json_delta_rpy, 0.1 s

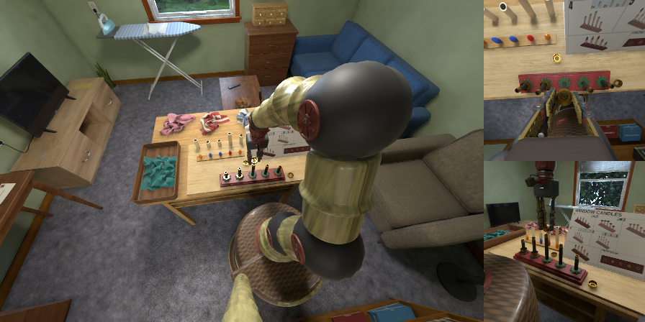R 399 -98 222, 0 0 -100, -34 -94 0, 34. Camera 36 160 926, 46 -24 -85, -45 -89 0

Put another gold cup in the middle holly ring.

{"arm": {"position": {"x": -1.7, "y": 0.8, "z": -3.5}, "grip": 0.18}}
